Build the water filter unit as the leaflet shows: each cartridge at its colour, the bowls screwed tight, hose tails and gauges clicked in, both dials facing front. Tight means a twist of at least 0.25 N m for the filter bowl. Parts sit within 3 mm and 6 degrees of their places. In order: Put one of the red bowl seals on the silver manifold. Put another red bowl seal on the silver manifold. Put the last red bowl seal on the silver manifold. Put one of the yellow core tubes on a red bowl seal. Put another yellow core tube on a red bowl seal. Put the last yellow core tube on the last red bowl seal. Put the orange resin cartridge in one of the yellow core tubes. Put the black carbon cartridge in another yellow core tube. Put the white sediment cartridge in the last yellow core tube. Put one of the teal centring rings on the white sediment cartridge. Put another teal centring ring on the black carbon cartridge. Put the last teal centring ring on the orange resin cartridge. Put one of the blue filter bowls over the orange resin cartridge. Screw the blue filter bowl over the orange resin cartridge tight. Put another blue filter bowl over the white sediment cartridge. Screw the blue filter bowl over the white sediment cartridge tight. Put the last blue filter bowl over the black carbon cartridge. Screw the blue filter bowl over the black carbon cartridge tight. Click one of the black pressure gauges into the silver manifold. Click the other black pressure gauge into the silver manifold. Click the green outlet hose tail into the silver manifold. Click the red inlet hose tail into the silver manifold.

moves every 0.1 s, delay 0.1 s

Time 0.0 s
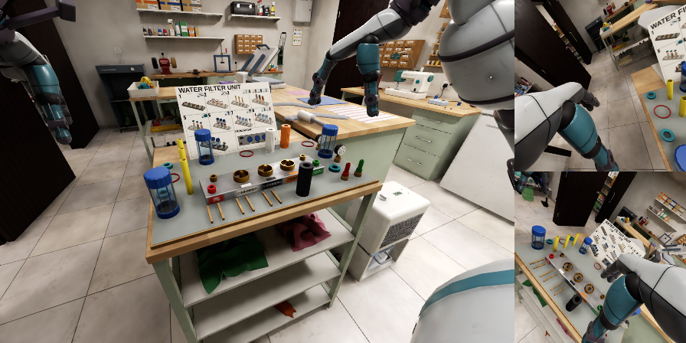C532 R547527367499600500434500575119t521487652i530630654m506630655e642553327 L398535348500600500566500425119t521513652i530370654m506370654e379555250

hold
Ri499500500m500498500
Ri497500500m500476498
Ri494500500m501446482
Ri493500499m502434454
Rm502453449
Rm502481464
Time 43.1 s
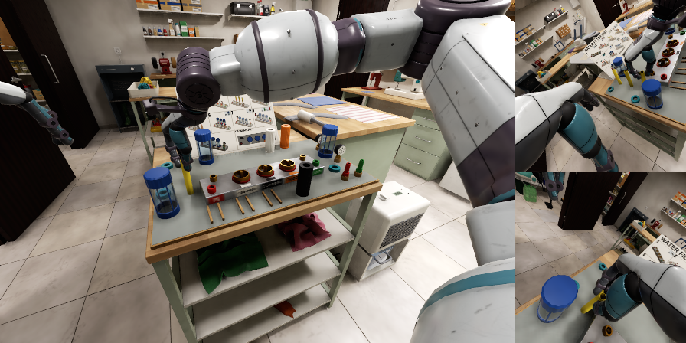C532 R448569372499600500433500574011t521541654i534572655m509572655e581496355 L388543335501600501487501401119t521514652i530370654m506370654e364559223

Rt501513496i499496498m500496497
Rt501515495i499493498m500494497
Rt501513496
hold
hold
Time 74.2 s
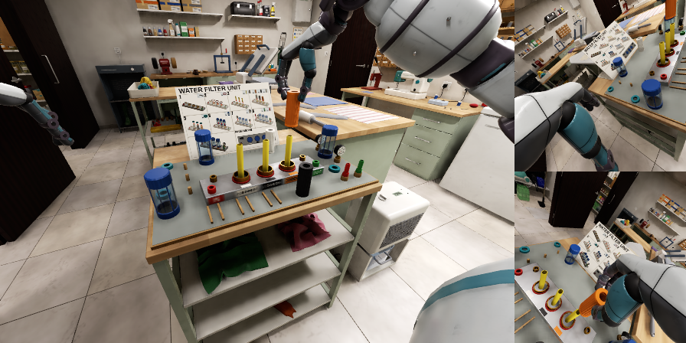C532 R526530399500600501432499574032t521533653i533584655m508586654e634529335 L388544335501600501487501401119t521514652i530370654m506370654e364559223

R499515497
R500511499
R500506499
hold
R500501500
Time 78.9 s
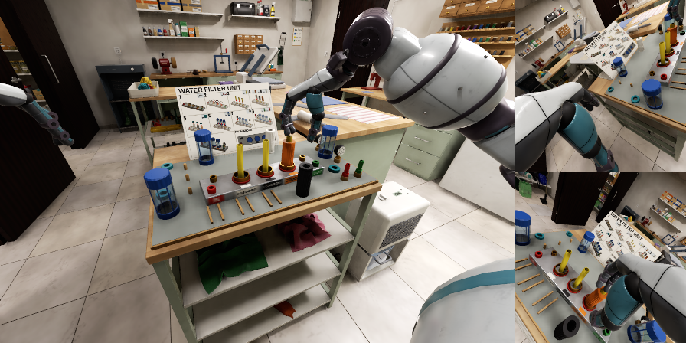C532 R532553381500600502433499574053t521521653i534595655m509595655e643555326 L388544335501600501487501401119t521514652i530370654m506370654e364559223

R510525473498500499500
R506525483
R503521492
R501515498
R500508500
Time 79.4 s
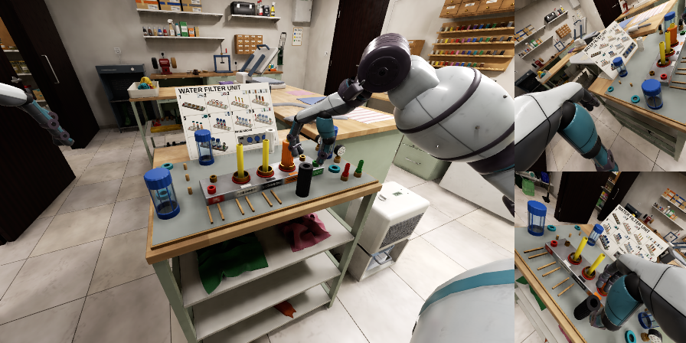C532 R535564373500600500433500574054t521521653i534595655m509595655e645567320 L388544335501600501487501401119t521514652i530370654m506370654e364559223

R500503500
R500501500
R500501500
hold
hold
hold
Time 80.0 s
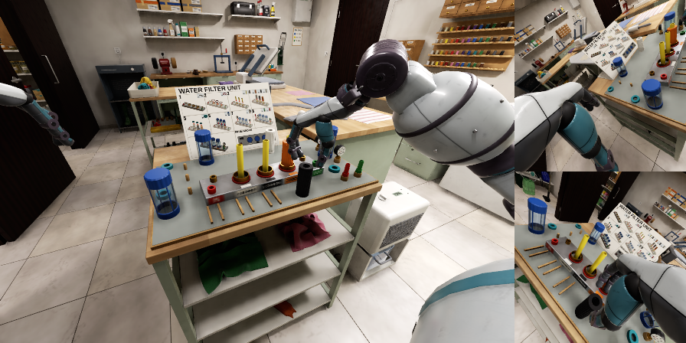C532 R535565373500600500433500574054t521521653i534595655m509595655e645567320 L388544335501600501487501401119t521514652i530370654m506370654e364559223

R500506500500500501500t500503500i500496500m500497500
R500512500t500505500i500498500m500498500
R500516501t500502500
R500516501t500502500i500498500m500499500
R500514500t500507499i500495499m500496499
R500511499t500503500i500497500m500497500
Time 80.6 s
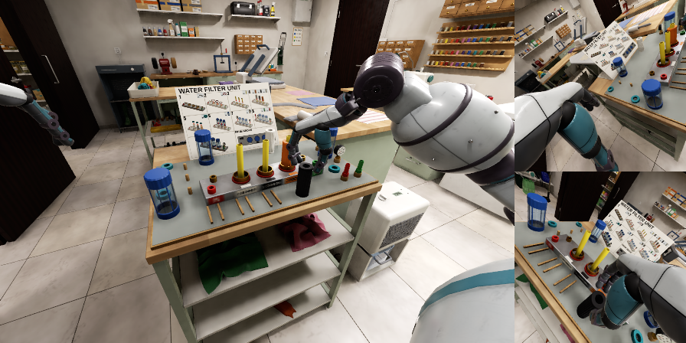C532 R535572373500600500433500574045t522526653i534591655m509592654e646572317 L388544335501600501487501401119t521513652i530370654m506370654e364559223

R500507499t500503500i500498500
R500503500t500508498i499496499m500496499
Rt499500500i500499500m500499500
Rt500499500i500499500m501499500
Rt500500501
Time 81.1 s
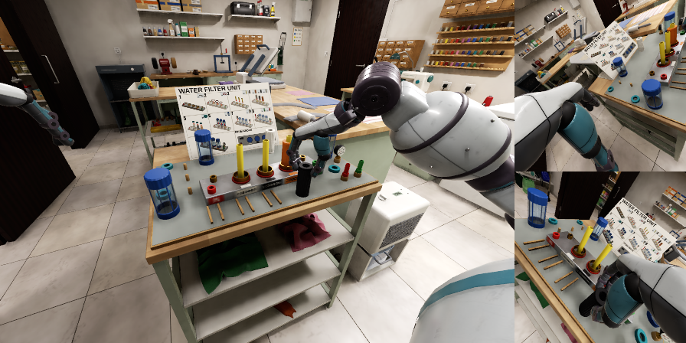C532 R535573373500600500433500574037t521530653i533588654m509588654e647573316 L388544335501600501487501401119t521514652i530370654m506370654e364559223

Rt501508499i500496500m500496499
Rt501516497i499493499m499493498
Rt501516496i499493498m499492498
Rt501516496i499491498m500491498
hold
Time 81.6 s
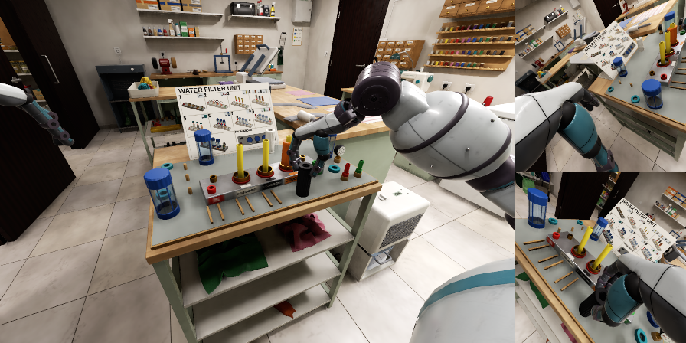C532 R535573373500600500433500574033t521533653i533586654m509587654e647573316 L388544335501600501487501401119t521513652i530370654m506370654e364559223

hold
hold
R500488500
R499476500
R495462503
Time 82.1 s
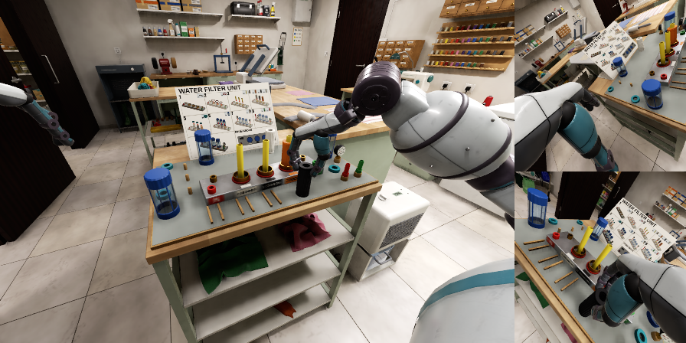C532 R535569373499600500433500574033t521533653i534586654m509586654e646570318 L388544335501600501487501401119t521514652i530370654m506370654e364559223

R490455506
R481451511
R474454514500499500500
R470457517
R469459519
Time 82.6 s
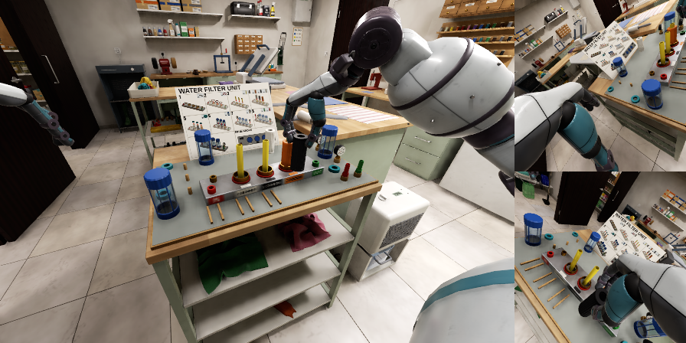C532 R525546379500600499432500574033t521533653i534586654m509586654e640545331 L388544335501600501487501401119t521514652i530370654m506370654e364559223

R468461519
R469464517e476450516
R473470515
R477479514
R483491511
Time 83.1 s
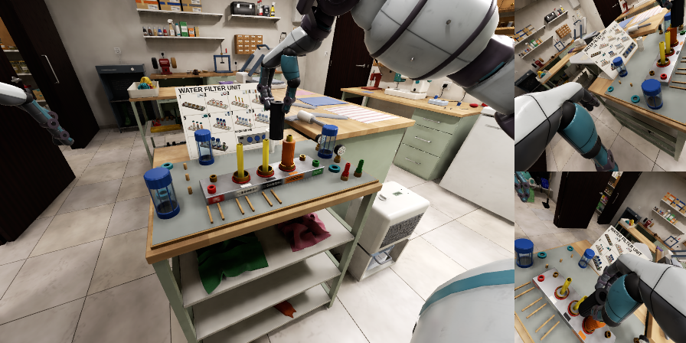C532 R510528387500600499432500574033t521533653i534586654m509586654e629520338 L388543335501600501487501401119t521513652i530370654m506370654e364559223

R488503508
R494511504
R497515502
R500512500
R500506500
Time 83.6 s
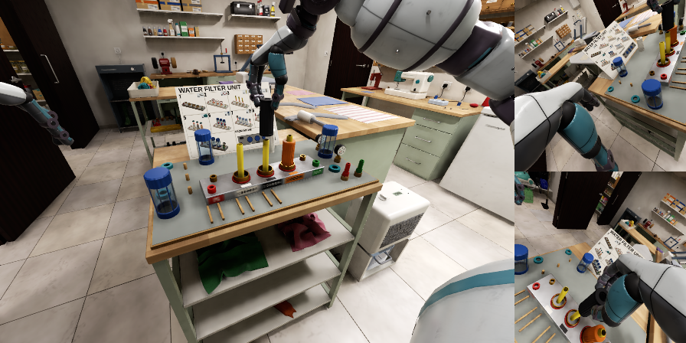C532 R506533389500600500432500574033t521533653i534586654m509586654e627519339 L388543335501600501487501401119t521514652i530370654m506370654e364559223

R500502499
hold
hold
hold
R500503502
R500506502
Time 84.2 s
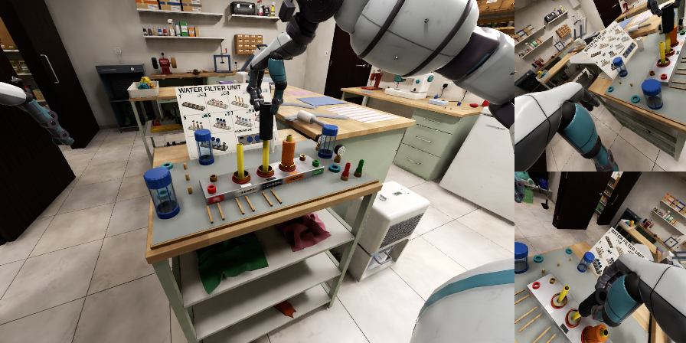C532 R506534389499600500432500574033t521533653i534586654m509586654e628520339 L388543335501600501487501401119t521514652i530370654m506370654e364559223

R501509502
R500511501
R500517500
R500523499
R500530499501500500500
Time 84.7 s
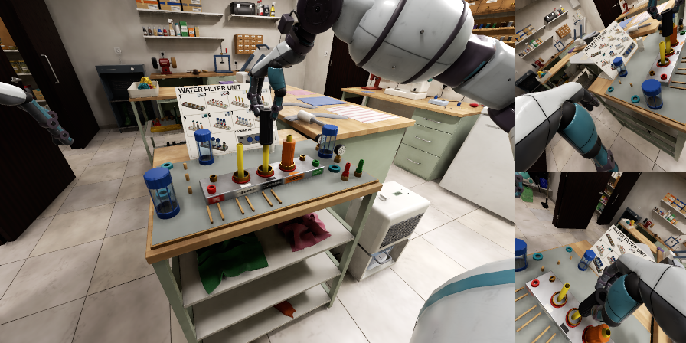C532 R506540390499600500432500574033t521533653i534586654m509586654e629523338 L388543335501600501487501401119t521514652i530370654m506370654e364559223

R500535499
R500537499501500500500
R500536499501500500500
R500531499501500500500
R500526499
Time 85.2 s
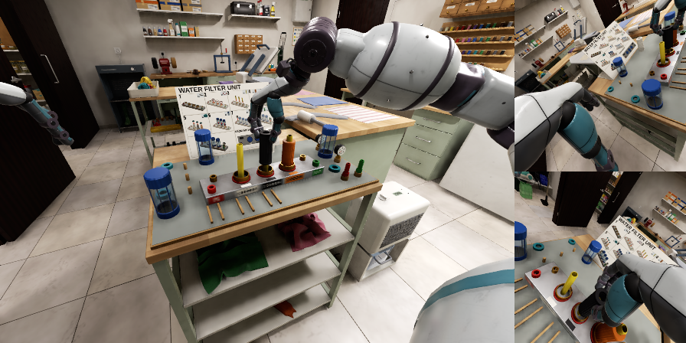C532 R506558389500600502432499574033t521533653i534586654m509586654e632531337 L388543335501600501487501401119t521514652i530370654m506370654e364559223

R500518500501500500500
R500512500
hold
hold
R500501500
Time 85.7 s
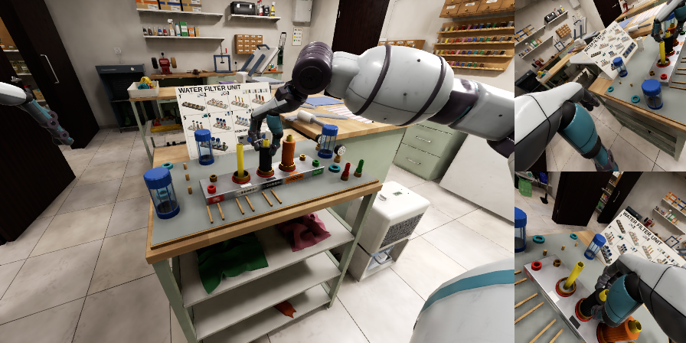C532 R506565389500600503432498574033t521533653i534585654m509586654e633533337 L388543335501600501487501401119t521514652i530370654m506370654e364559223

hold
Rt501512498i499494499m500493498
Rt500504499i500498499m500498499
Rt500499500i500501500m500501500
hold
Ri500501500m500501500
Rt500499500i500501500m500501500
Rt500497500i500503500m500503500
Rt500495500i500504500m500505500
Rm500503500
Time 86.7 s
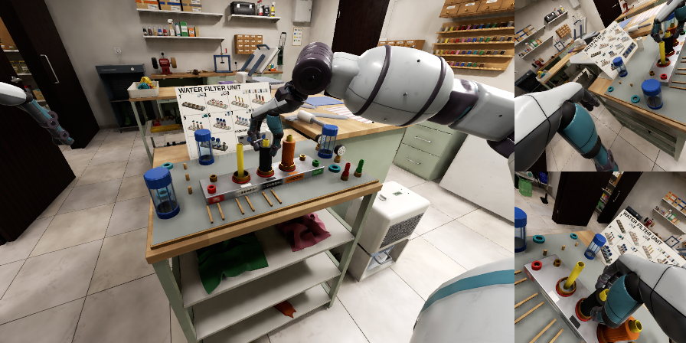C532 R506565389500600502432498574043t521527653i534591654m509592654e633533337 L388543335501600501487501401119t521514652i530370654m506370654e364559223

Rt500497500i500501500
R500498500t500498500
R500489500
R500478500i500501500
R500473500t500499500
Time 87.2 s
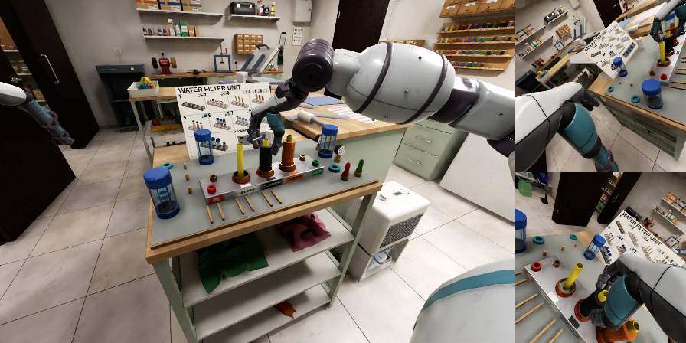C532 R506561389500600502432498574046t521525653i534591654m509592654e632532337 L388543335501600501487501401119t521514652i530370654m506370654e364559223

R500475502
R501482511
R502488523t501497500i500502500m500502500
R504497537499500500500t501496500i500503500m500503500
R505503548e490492507
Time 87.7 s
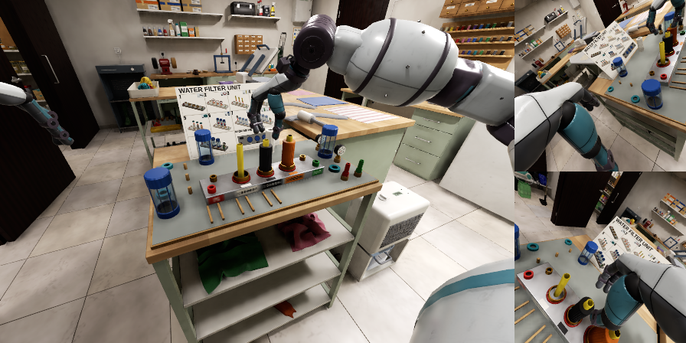C532 R508553401500600502432499574052t522522653i534594654m509595654e630526338 L388543335501600501487501401119t521514652i530370654m506370654e364559223

R506506554499500500500t500498500e487491509
R506507555e486489509
R506507555e484489510
R506508555500501501500
R506508555
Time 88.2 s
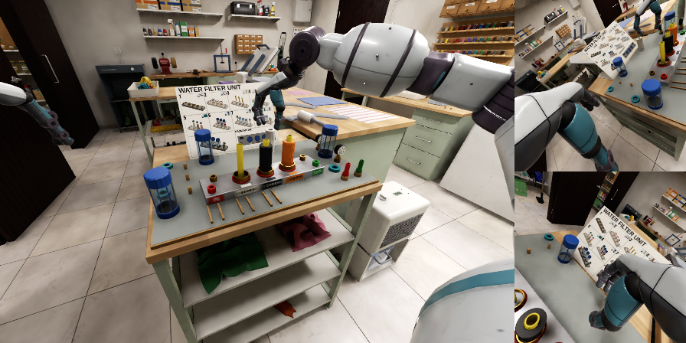C532 R510556426500600500432500574054t522521653i534595654m509595654e621520344 L388543335501600501487501401119t521514652i530370654m506370654e364559223

R506509552
R505510544501500500500
R504512535
R502514521
R502515510
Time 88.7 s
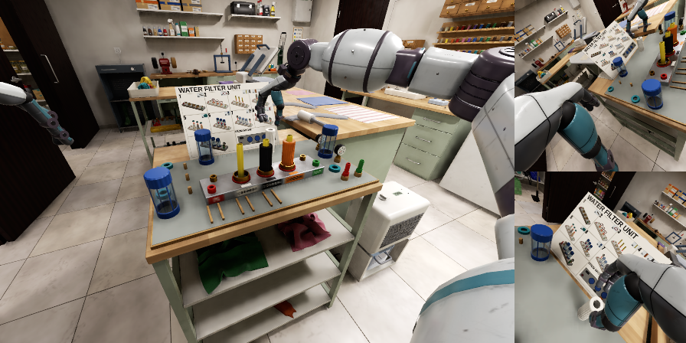C532 R513562447500600499432500574054t522521653i534595654m509595654e612516349 L388543335501600501487501401119t521513652i530370654m506370654e364559223

R500510503
R500506500500500500500
hold
hold
R500501500
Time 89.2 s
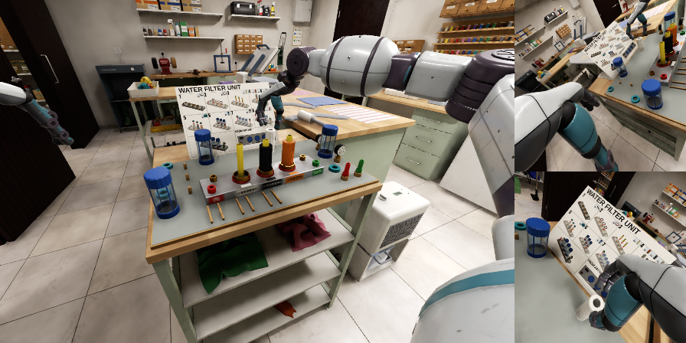C532 R513565447500600499432500574054t522521653i534595654m509595654e612516349 L388543335501600501487501401119t521514652i530370654m506370654e364559223

hold
hold
hold
R502505500t500502500i500499500m500498500
R504511501t500501500i500500501m500499500
R504515501500501500500t500506500i500498500m500497500
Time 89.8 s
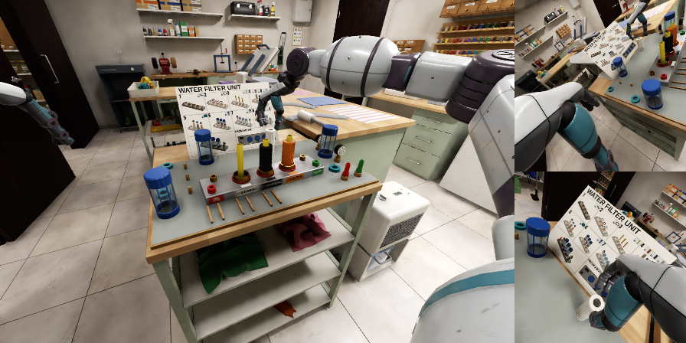C532 R513566447500600499432500574052t522522653i534594654m509594654e612517349 L388543335501600501487501401119t521514652i530370654m506370654e364559223

R502515501t500501500i500499500m500499500
R501514500t500503500i500496500m500496500
R500511500i500498500m500499500
R500507500t500508499i499496499m500496499
Rt500501500i500497500m500498500
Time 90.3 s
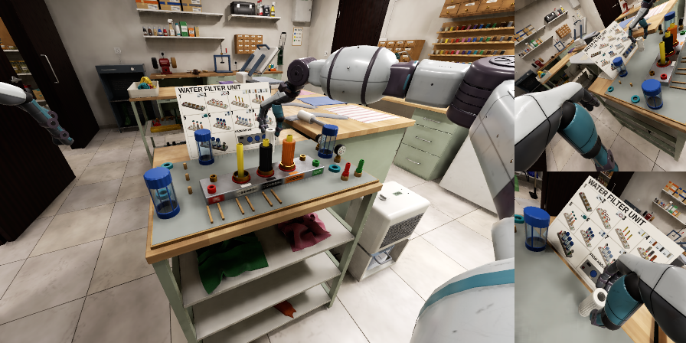C532 R514573447500600500433500574045t522526653i534591655m509591654e613519349 L388543335501600501487501401119t521514652i530370654m506370654e364559223

Rt500501500i500498500
Rt500505500i500496500m500496500
Rt500501500i500498500m500498500
Rt500503500i500496500m500495500
Rt500498500i500501500m500496500
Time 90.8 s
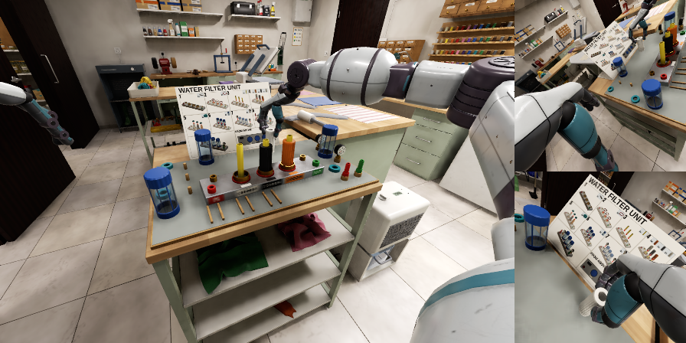C532 R514573447500600500433500574037t522530653i534587654m509587654e613519349 L388543335501600501487501401119t521514652i530370654m506370654e364559223

Rm500495500
Rt500502500i500498500m500499500
Rt500509498i500495499m500499499
hold
Rt500508499m500497499
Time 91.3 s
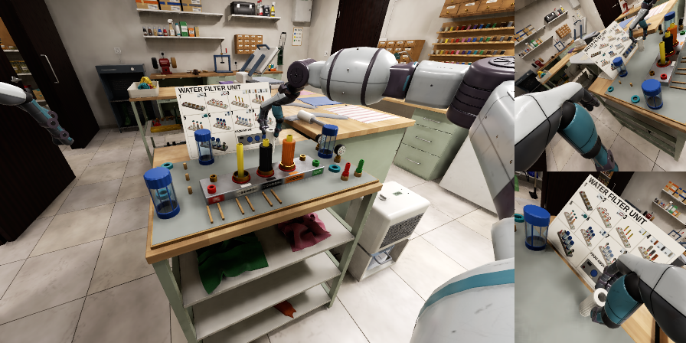C532 R514573447500600500433500574034t522531653i534586654m509584654e613519349 L388543335501600501487501401119t521514652i530370654m506370654e364559223

R500498499t501509498i499495499m499495498
R499490497t501510498i499494499
R497481492t501511498i499493499m500494498
R492474481
R487471469t501511498
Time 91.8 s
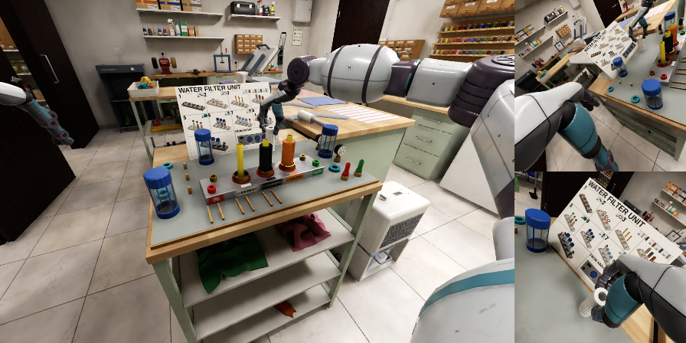C532 R513567443500600500433500574032t522532653i534585654m509584654e614518348 L388543335501600501487501401119t521514652i530370654m506370654e364559223

R484470460t501512498
R483471456500499499500t501514497i499493498m499494498e509499494
R482472455t501516496i499492498m499493498
R482473455
R482473455t501516496i499491498m500492498
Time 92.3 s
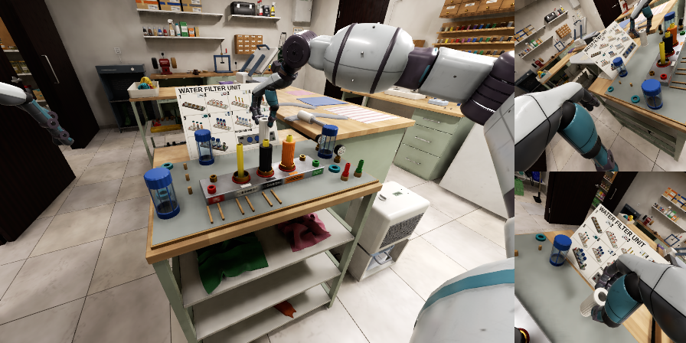C532 R505554424500600501433500574032t522532653i534585654m509583654e618516345 L388543335501600501487501401119t521514652i530370654m506370654e364559223

R482472455
R481472455
R481472455
R482473456
R483473457
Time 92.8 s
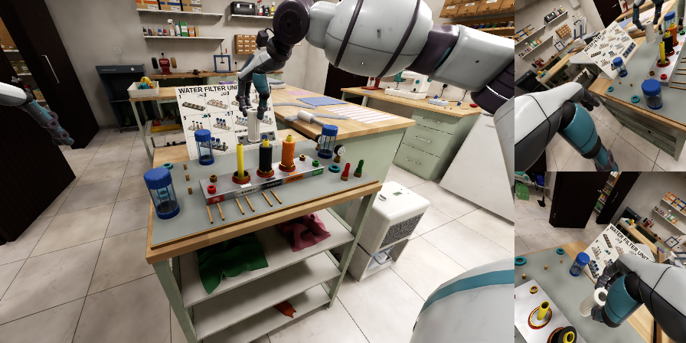C532 R495540401500600500433500574031t522532653i534585654m509583654e618510343 L388543335501600501487501401119t521514652i530370654m506370654e364559223

R484476461e494486499
R486482466e493488500
R489490473e494490500
R492497480e496494500
R496506489
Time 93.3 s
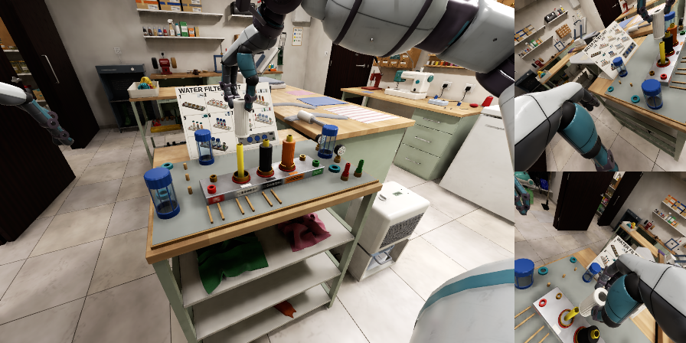C532 R488530382500600500433500574031t522532653i534585654m509583654e616504342 L388543335501600501487501401119t521514652i530370654m506370654e364559223

R498512496
R500511500500500500500
R500506501
R500502500
R500501500
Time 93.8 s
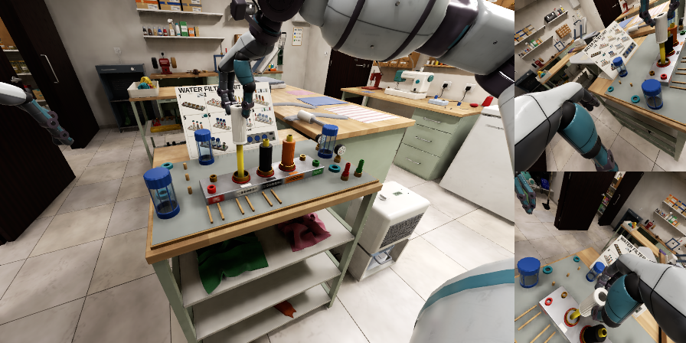C532 R487534381500600500433500574031t522532653i534585654m509583654e616505342 L388543335501600501487501401119t521514652i530370654m506370654e364559223

hold
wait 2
R499503500
R497506499
R498509499
R499512500
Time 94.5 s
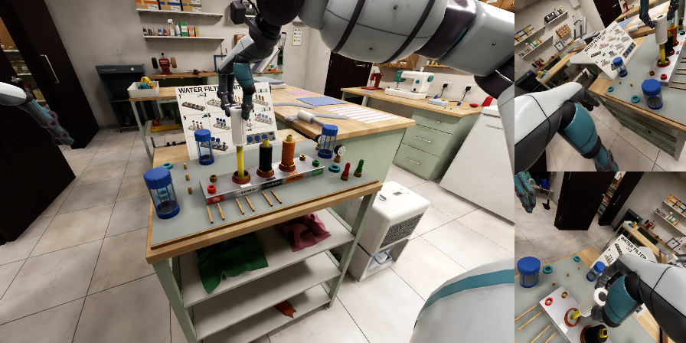C532 R487536381500600500432500574031t522532653i534585654m509583654e616505343 L388543335501600501487501401119t521514652i530370654m506370654e364559223

R500519500
R501526500
R501531500
R501534500
R500535501500500501500
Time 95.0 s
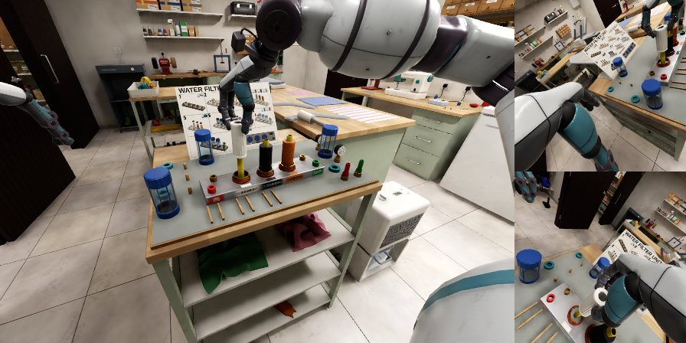C532 R487550381500600500432500574031t522532653i534585654m509583654e618510343 L388543335501600501487501401119t521514652i530370654m506370654e364559223

R500534500
R500529500
R501524500
R500518500
R500511500
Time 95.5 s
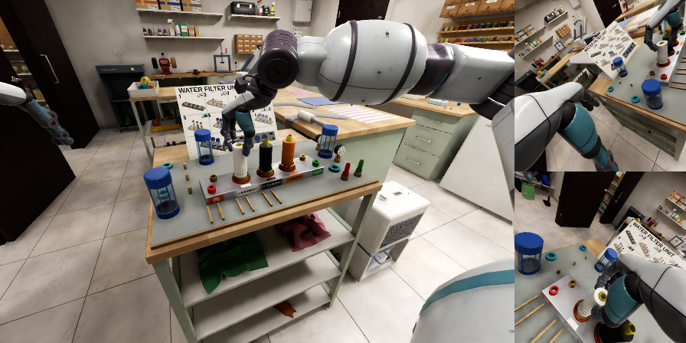C532 R487564381500600500432500574031t522532653i534585654m509583654e619515344 L388543335501600501487501401119t521514652i530370654m506370654e364559223

R500505500
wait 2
Rt501508498i499495499m500496499
Rt500501500i500499500m500499500
Rt500499500i500501500m500501500
hold
Rt500499500i500501500m500501500
